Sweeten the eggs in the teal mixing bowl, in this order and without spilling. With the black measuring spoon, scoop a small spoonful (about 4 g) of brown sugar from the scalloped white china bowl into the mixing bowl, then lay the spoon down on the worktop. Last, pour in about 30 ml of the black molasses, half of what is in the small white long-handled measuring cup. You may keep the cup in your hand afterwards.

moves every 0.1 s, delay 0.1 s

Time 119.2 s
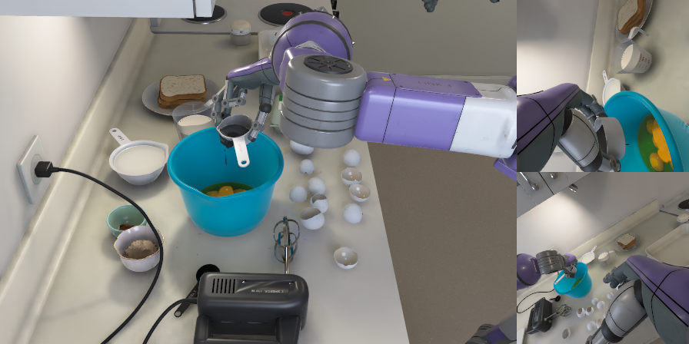C538 R594596495467557425419524554096t515488623i521606624m504606625r487607622e686609541 L494643463465582453578497437056t515490625i524420625m506419625r490457556e523589396

L501502501492500509500
L501501500492500508500
L500501500494500505500
hold
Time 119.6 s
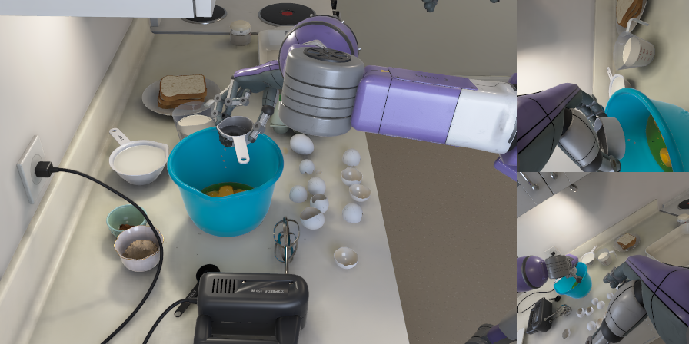C538 R594596495467557425419524554096t515488623i521606624m504606625r487607622e686609541 L494644463456572446578500437056t515490625i524420625m506419625r490457556e523589402

L500500500
hold
hold
hold
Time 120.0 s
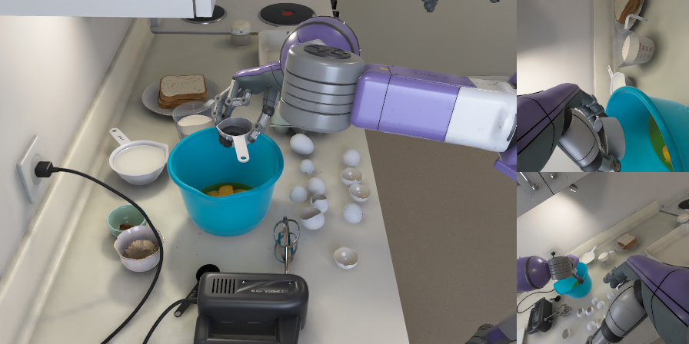C538 R594596495467557425419524554096t515488623i521606624m504606625r487607622e686609541 L494644463455569444578499437056t515490625i524420625m506419625r490457556e523589403

hold
hold
hold
hold
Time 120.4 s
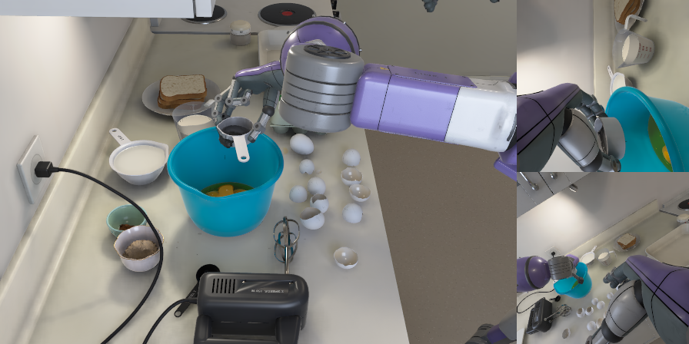C538 R594596495467557425419524554096t515488623i521606624m504606625r487607622e686609541 L494644463455570444578499437056t515490625i524420625m506419625r490457556e523589403

Lt501487499i499505500m501507498
hold
hold
hold
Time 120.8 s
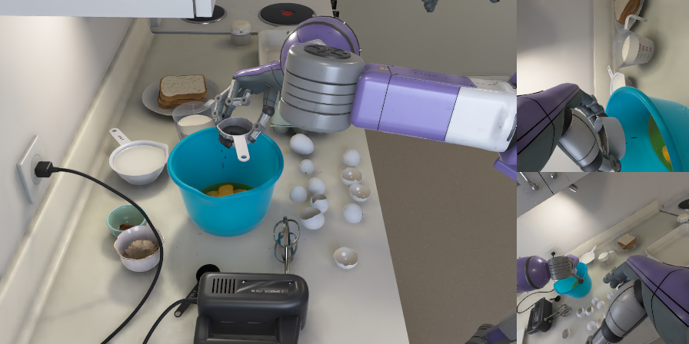C538 R594596495467557425419524554096t515488623i521606624m504606625r487607622e686609541 L494644463455570444578499437056t515490625i523420625m507419625r490457556e523589403

hold
hold
hold
hold
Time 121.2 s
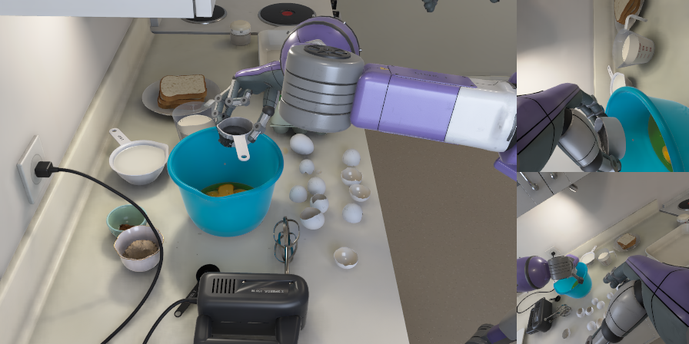C538 R594596495467557425419524554096t515488623i521606624m504606625r487607622e686609541 L494644463455570444578499437056t515490625i523420625m507419625r490457556e523589403

hold
hold
hold
hold
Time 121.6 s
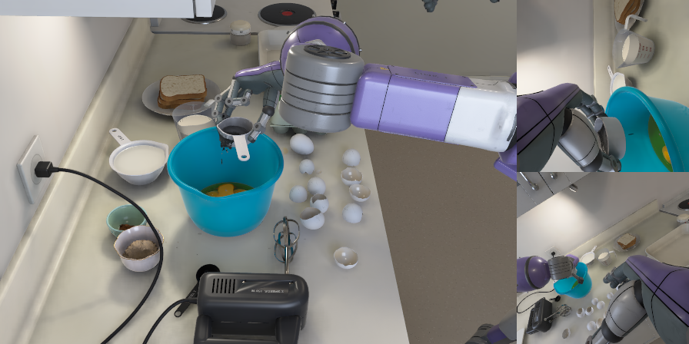C538 R594596495467557425419524554096t515488623i521606624m504606625r487607622e686609541 L494644463455570444578499437056t515490625i523420625m507419625r490457556e523589403

hold
hold
hold
hold
